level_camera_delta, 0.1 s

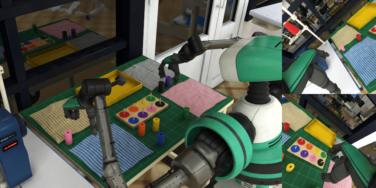R 151 743 1202, -1 100 0, -68 -1 73, 57, tips 15 11 125, 24 83 125, 6 82 125, -10 41 66, -21 39 60. L -160 677 808, 0 100 0, 68 0 -73, 96, tips 15 12 123, 23 -106 124, 6 -106 125, -10 -40 66, -21 -39 60. Base. Camera 1764, 2 57 82, 100 -4 0

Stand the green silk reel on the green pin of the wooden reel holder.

R533527502500499499501t500500500i500500500m500501500r500499500l500500500 L500500500500500500500t500500500i500500500m500500500r500500500l501500500 B500500500
